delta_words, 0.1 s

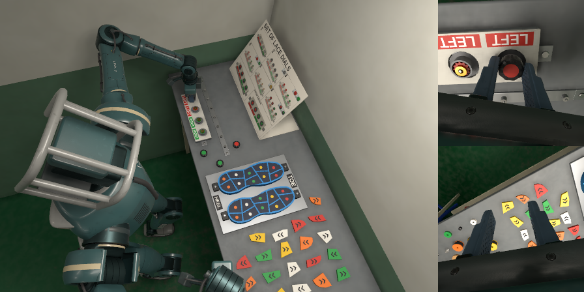R 31 846 24, 0 100 0, -4 0 100, 44. L -91 1122 827, 0 100 1, -3 -1 100, 31. Base. Camera 1156, 3 89 46, 100 -3 0

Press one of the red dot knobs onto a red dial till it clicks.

R right 1 away 2 tipaway 0 L left 1 down 13 tipaway 0 close 13 B500500500
